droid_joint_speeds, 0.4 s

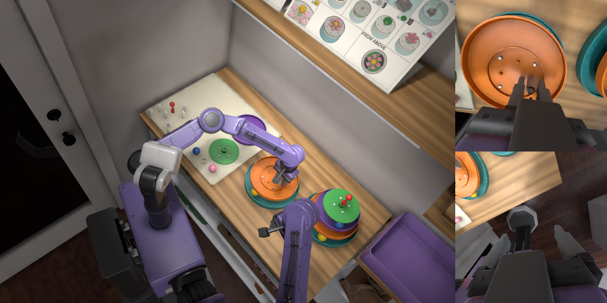R joints 152 52 67 109 2 -132 104, 370 -206 366, 0 0 -100, 0 -100 0, 94. L joints 110 13 59 68 -35 -89 88, 593 71 99, 1 0 -100, 26 -96 0, 28. Torso joints 741. Base. Camera 5 -383 1367, 29 45 -84, 90 -43 8

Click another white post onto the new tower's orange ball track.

[0.00, -0.01, 0.00, 0.00, 0.00, 0.00, 0.00, 0.00, 0.27, 0.19, -0.03, 0.25, 0.15, -0.12, 0.05, 0.71, 0.000, 0.000, 0.000, 0.000]
